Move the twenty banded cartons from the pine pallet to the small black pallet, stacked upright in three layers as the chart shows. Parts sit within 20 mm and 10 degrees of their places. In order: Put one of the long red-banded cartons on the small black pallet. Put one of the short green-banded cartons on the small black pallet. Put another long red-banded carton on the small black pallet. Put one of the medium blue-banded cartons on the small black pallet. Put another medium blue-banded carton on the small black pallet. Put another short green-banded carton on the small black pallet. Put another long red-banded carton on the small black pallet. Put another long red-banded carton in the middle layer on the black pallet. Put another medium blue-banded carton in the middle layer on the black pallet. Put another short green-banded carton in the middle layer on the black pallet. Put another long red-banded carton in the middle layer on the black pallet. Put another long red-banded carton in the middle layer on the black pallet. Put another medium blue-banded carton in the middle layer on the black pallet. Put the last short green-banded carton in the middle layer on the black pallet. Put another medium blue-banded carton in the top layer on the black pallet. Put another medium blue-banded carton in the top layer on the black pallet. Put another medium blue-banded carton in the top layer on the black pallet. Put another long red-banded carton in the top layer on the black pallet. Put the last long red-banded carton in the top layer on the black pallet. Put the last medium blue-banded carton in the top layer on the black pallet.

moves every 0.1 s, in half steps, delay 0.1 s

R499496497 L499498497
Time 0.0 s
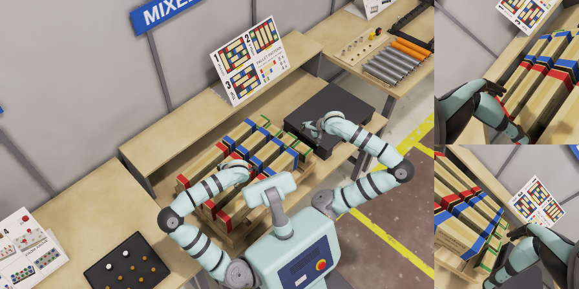C553 R569824496500600500443500582080t513490603i518589604m503589605e639798432 L481826452500600500557500418081t513510603i518411604m503410605e434789389

R501490496 L501490496e503492497
R503476492502500501500e501476496 L503476492502500501500e510468482
R503460491e504454495 L503460491e517446474
R503450491502500501500e504440499 L503448491502500501500e520436473
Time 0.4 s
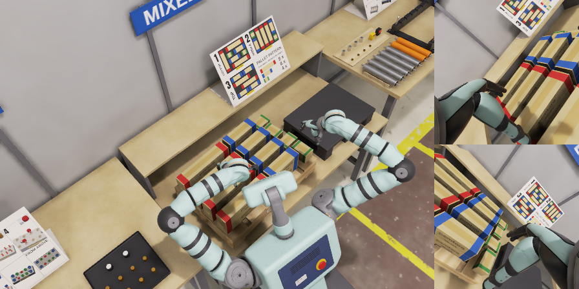C553 R569818496499600501443499582080t513490603i518589604m503589605e639793430 L482819451499600501557501418081t513510603i518411604m503410605e437781385

R503444492e503436503 L502442494e519436475
R501448498e502440507 L499448497e515444482
R498456499e503444510 L498458499e511452487
R498460499e506448508 L498462499e510454489
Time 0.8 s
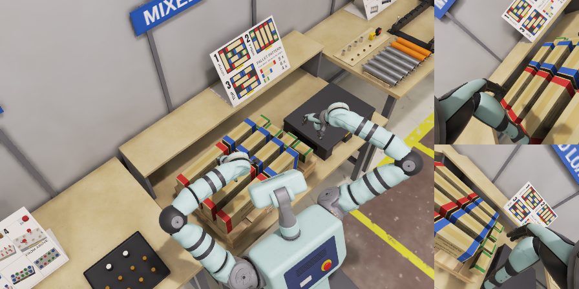C553 R570808495499600501443499582080t513490603i518589604m503589605e640780430 L482809451499600501557501418081t513510603i518411604m503410605e441768380

R499460497e506448508 L499460497e510454489
R499458497e505448510 L499458497e510454489
R499456497e504450512 L499458497e511454491
R498460499e504452512 L498462499e509456492
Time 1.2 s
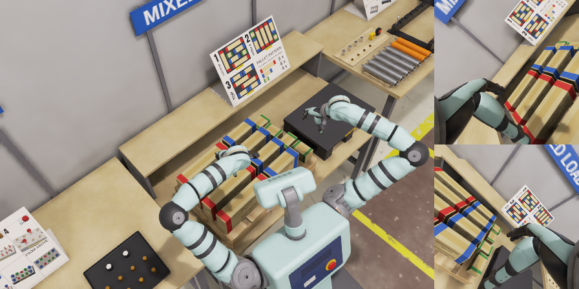C553 R570798495499600501443499582080t513490603i518589604m503589605e642768432 L482800451499600501557501418081t513510603i518411604m503410605e444757377

R498462499e502452511 L498464499e509458492
R498466499500500500500e502454511 L496468501e508458494
R497476501e502456513 L496476501498500499500e508462496
R497488501500500500500e500474513 Le504480501
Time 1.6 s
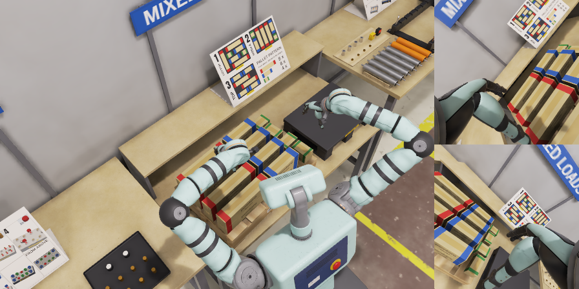C553 R569793496499600500443499582080t513490603i518589604m503589605e643758433 L482794452499600500557500418081t513510603i518411604m503410605e446747375

R498498499e497494509 L498500499
hold
hold
hold
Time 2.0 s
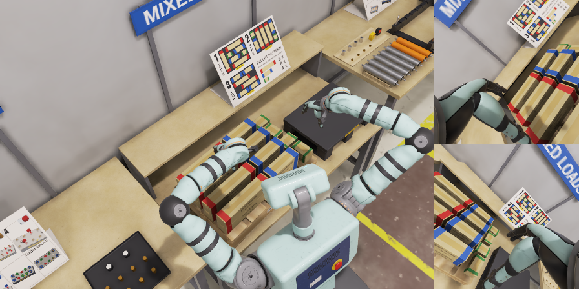C553 R569793497500600500443500582080t513490603i518589604m503589605e642757434 L481795452500600499557500418081t513510603i518411604m503410605e446747376

hold
R502494494500500500500 B499494506
B498480520
L504496501500500500500 B497467534
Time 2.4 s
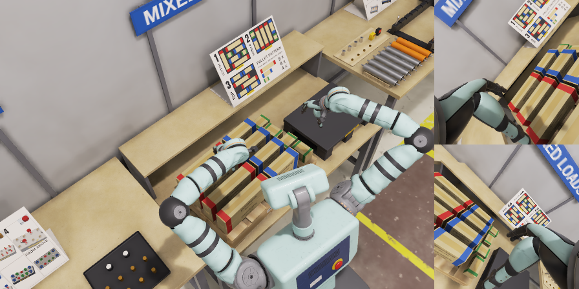C553 R567792498500600500441500581080t513490603i518589604m503589605e644757438 L481795451500600500559500419081t513510603i518411604m503410605e449747374

B496462540
B496465536
B497477523
hold
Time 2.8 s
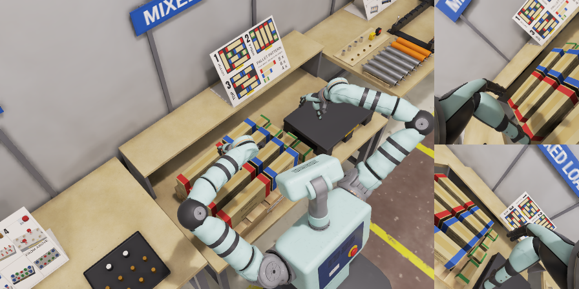C553 R569794508499600499433500574080t513490603i518589604m503589605e648757454 L488794453499600499567500426081t513510603i518411604m503410605e460747371

hold
hold
hold
L515494505
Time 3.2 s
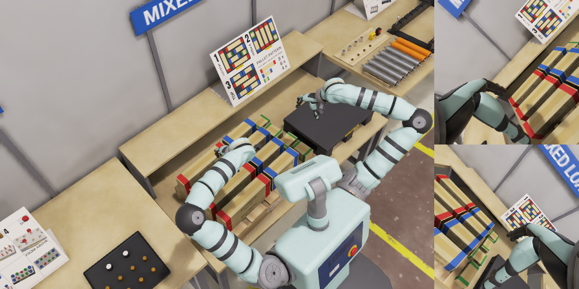C553 R566793506500600500433500574080t513490603i518589604m503589605e647757454 L484795451500600500567500426081t513510603i518411604m503410605e460747370

hold
hold
hold
hold
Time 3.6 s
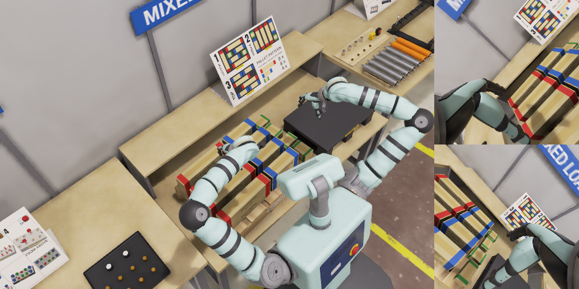C553 R567793507500600500433500574080t513490603i518589604m503589605e648757454 L486794451500600500567500426081t513510603i518411604m503410605e460747370

hold
R503498499
R504504502497500501500e500510513
R500516504496500500500e500524531
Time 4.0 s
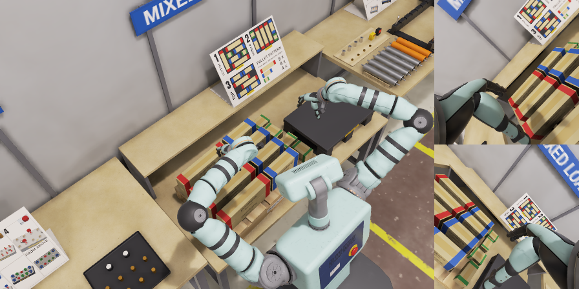C553 R567794507499600499433501574080t513490603i518589604m503589605e648758455 L486794451500600500567500426081t513510603i518411604m503410605e460747371

R494530508494502499500e499540551
R486542511490502497500e495556569
R476552513491500496500e486570582
R463560513491500496500e471584591
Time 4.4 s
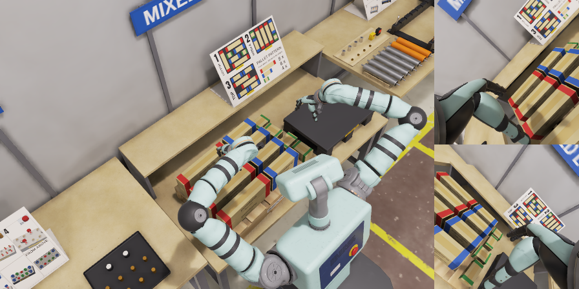C553 R564803510501600492434507574080t513490603i518589604m503589605e647769469 L486794451500600500567500426081t513510603i518411604m503410605e460747371

R446564509493500496500e453594595
R431564504497500496500e436602594
R416556494502500496500e416596586
R406548483505500498500e405590571
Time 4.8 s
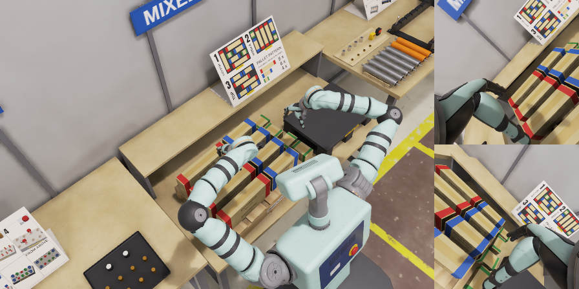C553 R546819511504599489434511574080t513490603i518589604m503589605e634790489 L486794451500600500567500426081t513510603i518411604m503410605e460747370

R401536474511500501500e397582556
R404526469512498503500e396570540
R413514464511498505500e403554526
R430506466510500507500e421542515
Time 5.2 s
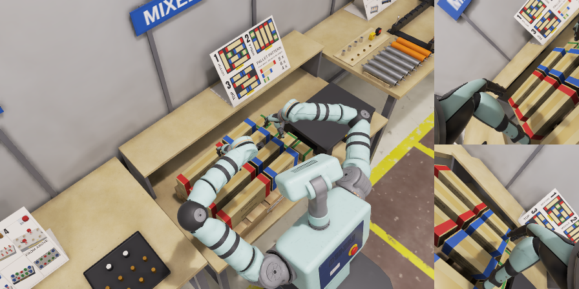C553 R528825507503600495433505574080t513490603i518589604m503590605e612804499 L485794451500600500567500426081t513510603i518411604m503410605e460746370

R449502473508500506500e438532508
R469498481507498504500e461520503
R487498489
hold
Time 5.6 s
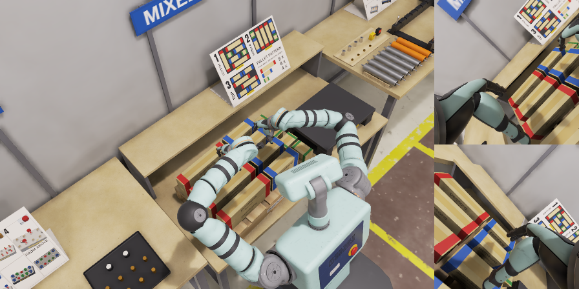C553 R520825503501600500433500574080t513490603i518589604m503590605e603809500 L485794451500600500567500426081t513510603i518411604m503410605e460747370

R502496496499500502500
hold
R499496497t500501500i500499500m500498500
R487500496t500505501i500495501m500495500 L492498489
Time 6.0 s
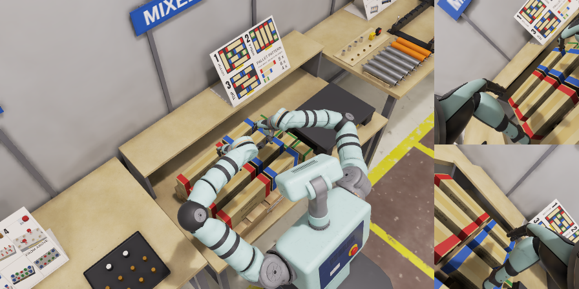C553 R519825503500600500433500574080t513490603i518588605m503589605e604809500 L485794451500600500567500426081t513510603i518411604m503410605e460747370

R470506494t500504501i500495501 L480498477
R448514492t500506501i500496501m500499500 L459498460
R426522488t500502500i500499500m500498500 L443496443
R410526485t500501500 L433496432
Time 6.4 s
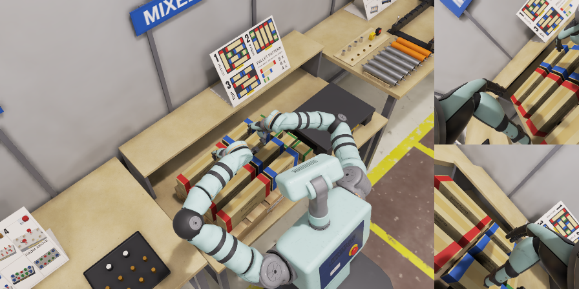C553 R509829502500600499433501574076t513496605i518583605m503585605e592812500 L477794444500600500567500426081t513510603i518411604m503410605e454749361

R401530485502498501500 L430498425
R396532485 L431498424
R396530485501498503500 L433496423
R398530486 L435496419
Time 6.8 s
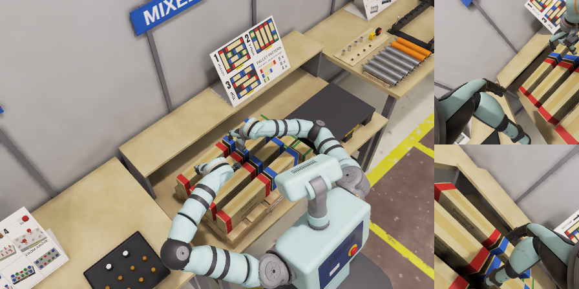C553 R486837500501600499432501573076t513495604i518584605m504584605e571816495 L461795428500600501567500426081t513510603i518411604m503410605e447756341

R400532486503498504500 L439496416
R398534486503498504500 L441496415
R400536486 L443496416
R410538489501498503500 L445496413
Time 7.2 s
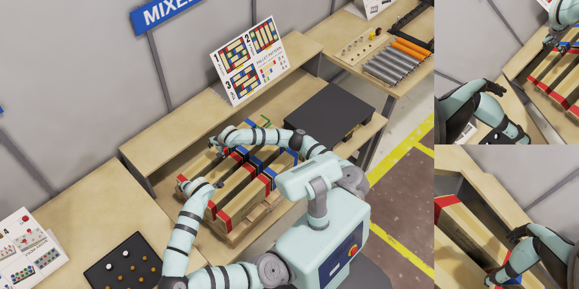C553 R462845498501600499431501573076t513495604i518584605m504584605e552817484 L447794409500600501567500426081t513510603i518411604m503410605e447766320

R423540489 L447496412
R446536491 L452496412
R470530497503500504500 L456496412
R491518500 L461496416
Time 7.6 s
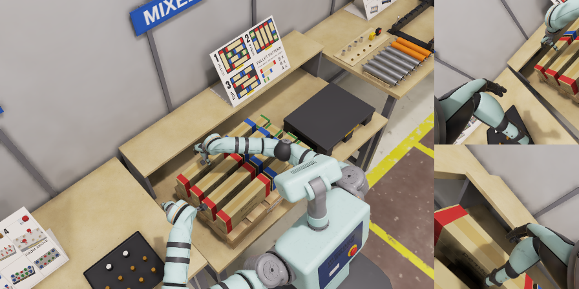C553 R449854496501600500431501572076t513495604i518584605m504584605e540817474 L434795390500600501567500426081t513510603i518411604m503410605e453776302

R500504500 L464496420
R504498502 L473496438
L483496458e511520483
L492496480
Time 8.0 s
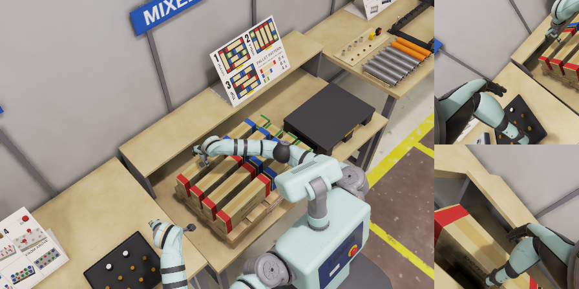C553 R449855496500600500431500572076t513495604i518584605m504584605e540817474 L427795376500600500567500426081t513510603i518411604m503410605e459783293

L500496496
hold
L504496500
hold
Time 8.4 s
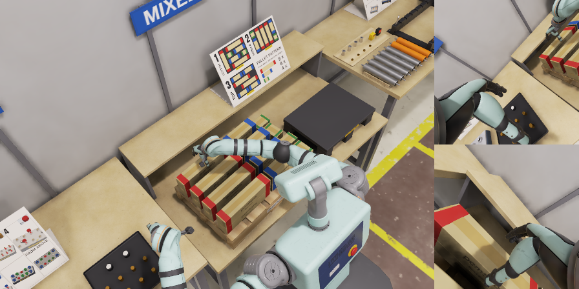C553 R449855496500600500431500572076t513495604i518584605m504584605e540817474 L427795375500600500567500426081t513510603i518411604m503410605e459783293

hold
L504494500
R507494499 L506492501
R507492499
hold
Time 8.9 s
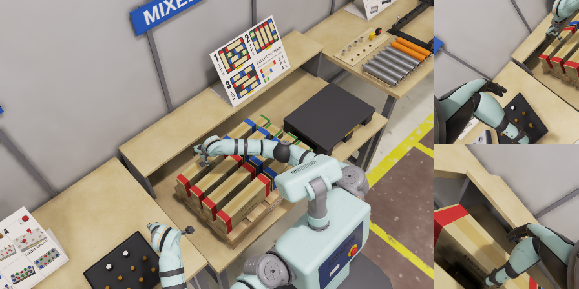C553 R449854496500600500431500572076t513495604i518584605m504584605e541817474 L427794375500600500567500426081t513510603i518411604m503410605e459783293

hold
hold
R504506500
R504518500500498500500
R504532502 L504496500
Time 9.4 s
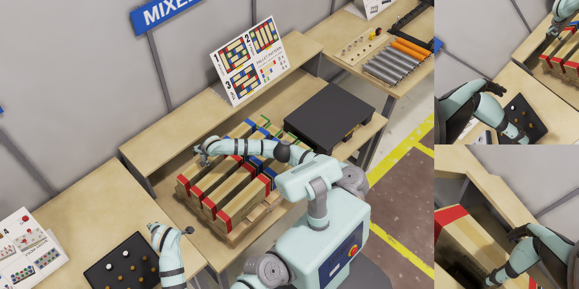C553 R449856496500600500430500572076t513495604i518584605m504584605e541818474 L427794375500600500567500426081t513510603i518411604m503410605e459783293

R504538502
R503532499
R504522497
R504510500
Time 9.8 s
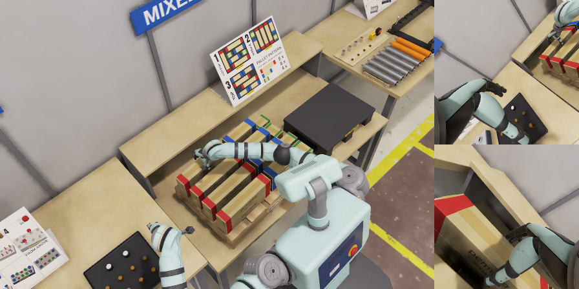C553 R449864497500600500430500572076t513495604i518584605m504584605e541821473 L427794375500600500567500426081t513510603i518411604m503410605e459783293

hold
hold
hold
R504496497t500506500i500494500m500494500
Rt500512500i500488500m500489500
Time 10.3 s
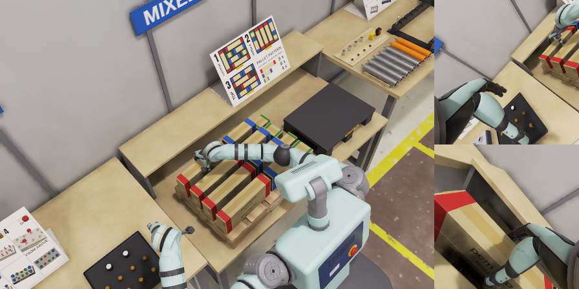C553 R449865496500600500430500572070t513498605i518580605m504581605e541822473 L427794375500600500567500426081t513510603i518411604m503410605e459783293

Rt500512500i500488500m500488500
Rt500512500i500488500m500488500
Rt500503500i500499500m499500500
Rt501516499i500490500m500497499
Rt502533494i499480498m500491498
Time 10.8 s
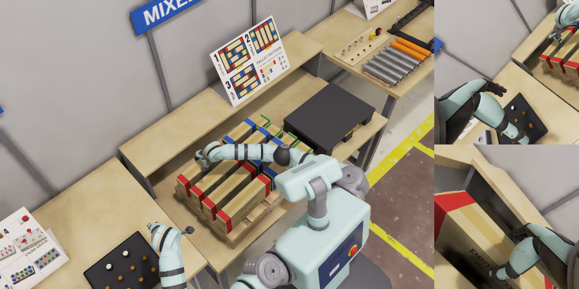C553 R449865496500600500430500572054t513506604i518573605m503574605e541822473 L427794375500600500567500426081t513510603i518411604m503410605e459783293

Rt503543487i499471495m501485497
R504486500
R504472502t504543486i500469493m500483497
R503446499m500483497
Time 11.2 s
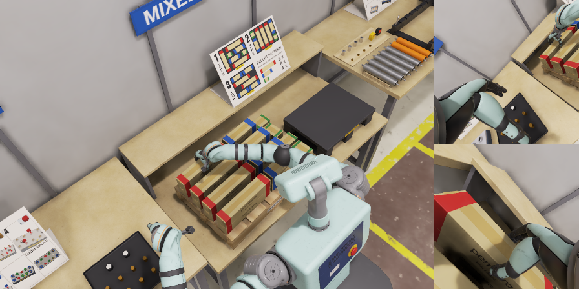C553 R449864497500600500430500572051t513509605i517572605m504573605e541821473 L427794375500600500567500426081t513510603i518411604m503410605e459783293

R504416497
R507406499
R511408505499502502500
R528426520499506502500
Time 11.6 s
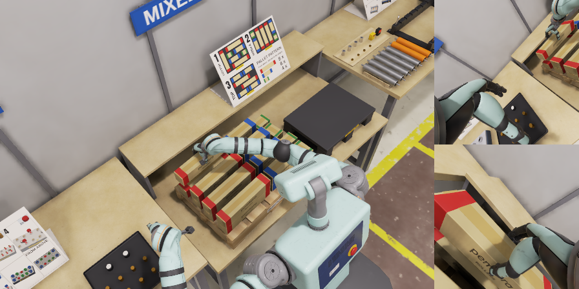C553 R450847497500600500430500572051t513508605i519572605m504573605e541813475 L427794375500600500567500426081t513510603i518411604m503410605e459783293

R552452543500514500500
R571472559500522500500e545500544
R583488567500526500500e555506547
R587494567501528498500e558510542
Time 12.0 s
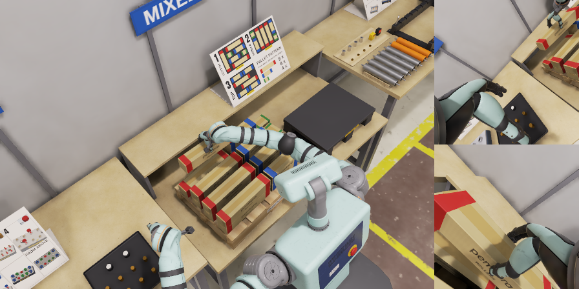C553 R464839509499600500442499581051t513508605i519572605m504573605e551813485 L427794375500600500567500426081t513510603i518411604m503410605e458783293

R589498564501530498500e556510536
R590500562500534500500e556510532
R591500560498536499500e555508529
R592500558499536497500e552506526
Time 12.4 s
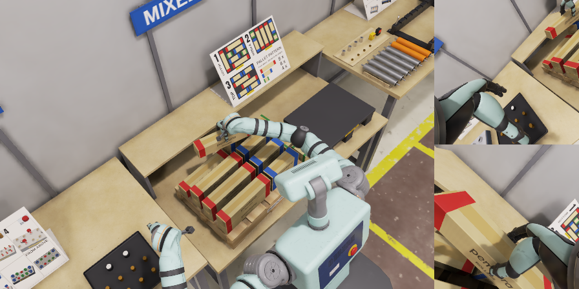C553 R481839521499600500460499592051t513508605i519572605m504573605e565816492 L427794375500600500567500426081t513510603i518411604m503410605e459783293

R591502556501536498500e552506521
R590500553500538500500
R590500549500538500500
R591500547501536498500
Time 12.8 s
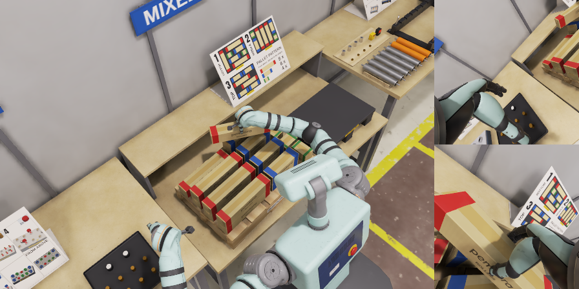C553 R503840533499600501491499600051t513508605i519572605m504573605e577817497 L427794375500600500567500426081t513510603i518411604m503410605e459783293

R590500544499536497500
R591500542498538499500
R592500540500538500500
R595500538501536498500
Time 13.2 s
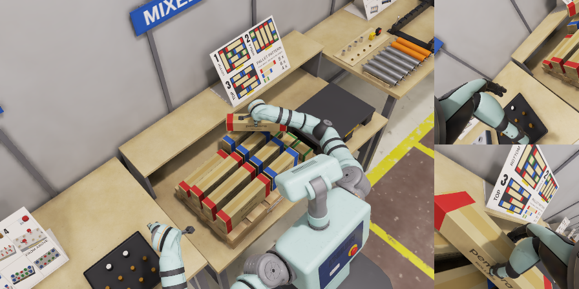C553 R522841543499600500518500598051t513508605i519572605m504573605e588816499 L427794375500600500567500426081t513510603i518411604m503410605e459783293

R596500536501536498500
R599500535500538500500
R601500534500538500500t505543485i498470493
R602498532499536497500
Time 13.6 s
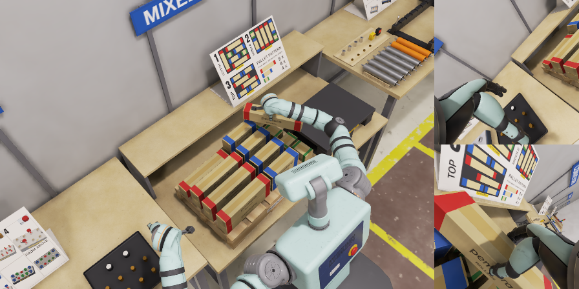C553 R541842549499600501542500591051t513508605i519572605m504573605e601814500 L427794375500600500567500426081t513510603i518411604m503410605e459783293

R604498529499534497500
R603502526500532500500
R604506524500530500500
R597522521501526498500
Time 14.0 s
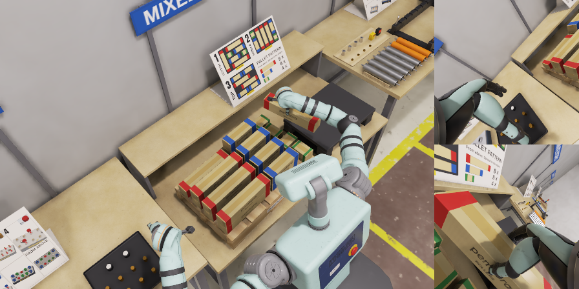C553 R564843556499600500563500578051t515508605i518572605m503572605e614811498 L428794375500600500567500426081t513510603i518411604m503410605e459783293

R588544516501522498500
R570562512500516500500
R547574508500510500500
R530574503501506498500
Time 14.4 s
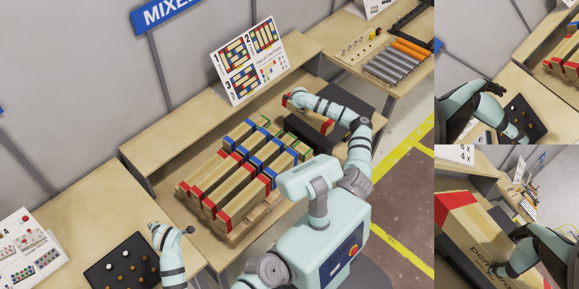C553 R582858559500600500574500567051t515508605i517572605m503572605e623814495 L428794375500600500567500426081t513510603i518411604m503410605e459783293

R516566499t502543485m501484497
R508552497500502500500
R504538497
R502522496
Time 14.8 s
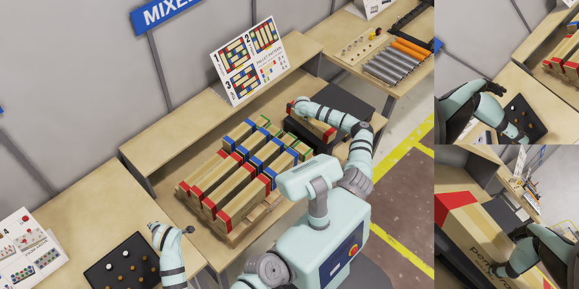C553 R584872560500600500576500565051t514508605i518572605m503572605e623820494 L428794375500600500567500426081t513510603i518411604m503410605e458783293

R502506496
hold
hold
Rt501543485
hold
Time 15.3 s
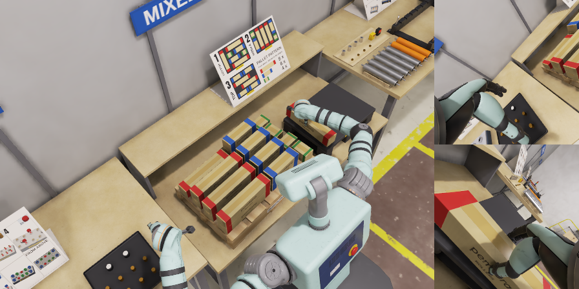C553 R584873560500600500576500565051t514508605i518572605m503572605e623821494 L428794375500600500567500426081t513510603i518411604m503410605e459783293

R499492497
R497492496
hold
hold
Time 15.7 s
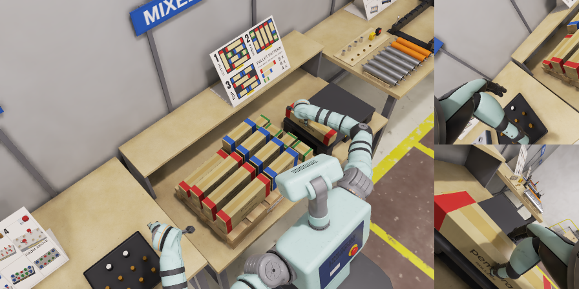C553 R584873559500600500576500565051t512508605i518572605m503573605e622821494 L428794375500600500567500426081t513510603i518411604m503410605e458783293

hold
R501510498499502497500
R500524500497502496500
R497526501
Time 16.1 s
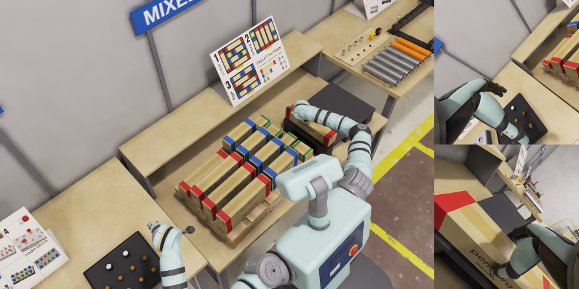C553 R584877560502600499576500565051t512508605i518572605m504573605e621823494 L428794375500600500567500426081t513510603i518411604m503410605e458783293

R500522500
R502510496500500500500
R502498496
Rt505543485
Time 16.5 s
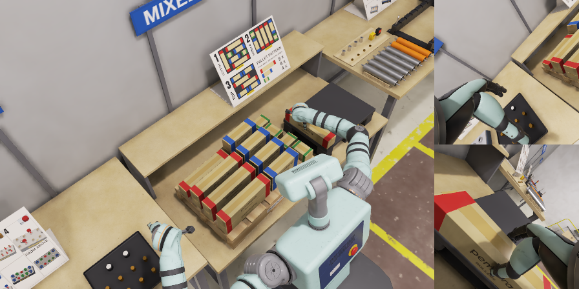C553 R584880560502600498576500565051t512508605i518572605m504573605e620825494 L428794375500600500567500426081t513510603i518411604m503410605e459783293

hold
R501498498t504534492i499477496m501487498
Rt501512499i500492500m500496500
R501496498t500499500i500501500m500501500
Rt500499500i500501500m500501500
R501494498t500499500i500502500m500502500
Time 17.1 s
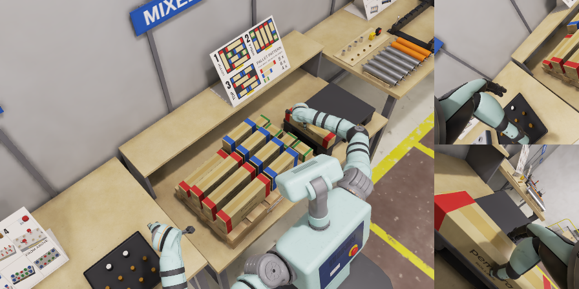C553 R584880560502600498576500565056t512506604i518574605m504574606e619825494 L428794375500600500567500426081t513510603i518411604m503410605e458783293

R501492498t500499500i500502500m500502500
R501488498t500495499i500505500m500505500
R501482498t501489499i500510500m500510500
R500476500t501489500i500511500m500511500
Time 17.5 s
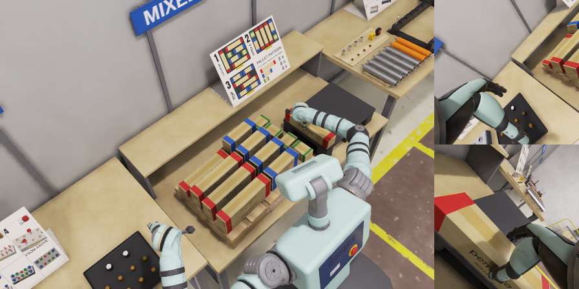C553 R584877560502600499576499565071t512499604i518582606m504582606e620824494 L428794375500600500567500426081t513510603i518411604m503410605e458783293

R491458505t501494501i500506500m500506500
R478440509t500499500i500499500m500501499
R455438520500498500500i500496500m500497499
R433446527500496500500t500501500
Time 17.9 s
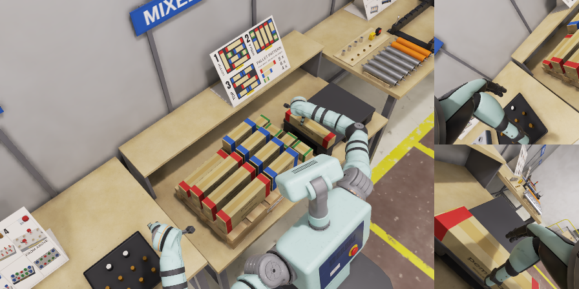C553 R578867563502600498576500565076t513496604i518583606m504585605e614821496 L428794375500600500567500426081t513510603i518411604m503410605e458783293

R419454525502496501500m500498500
R412460515502494501500
R412464497502492501500
R413464482504492502500
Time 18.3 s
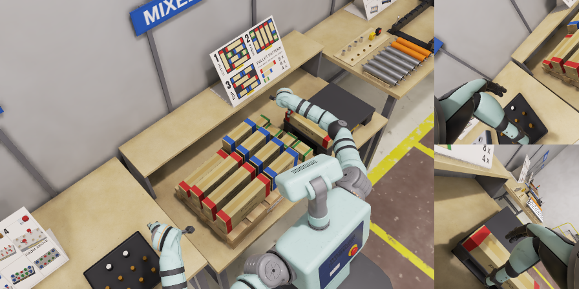C553 R559859567501600498573500568074t512495605i518582605m504583605e596819499 L427794375500600500567500426081t513510603i518411604m503410605e458783293

R419466465504492502500
R424470451502494501500
R435480446501496503500
R449488446501496503500
